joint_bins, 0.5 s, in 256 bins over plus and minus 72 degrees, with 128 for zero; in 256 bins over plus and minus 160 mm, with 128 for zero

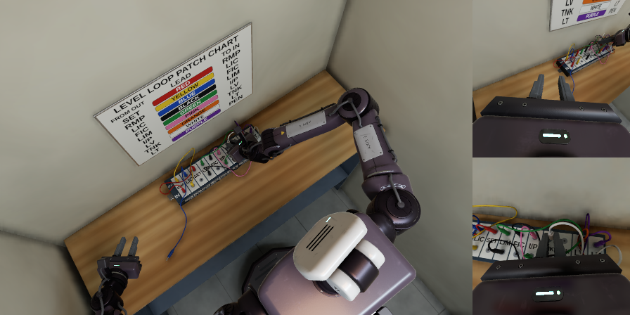R joints 87 32 -125 93 -18 -37 -55, 614 -96 97, 70 15 -70, 21 -98 1, 9. L joints 26 110 -65 116 8 20 -101, 465 381 241, 70 -49 -52, -57 -82 1, 29. Torso joints 861. Base. Camera 109 148 1319, 34 -17 -93, -57 -82 -5

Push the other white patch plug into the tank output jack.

123 123 127 120 132 129 127 1 128 128 128 128 128 128 128 66 128 128 128 128
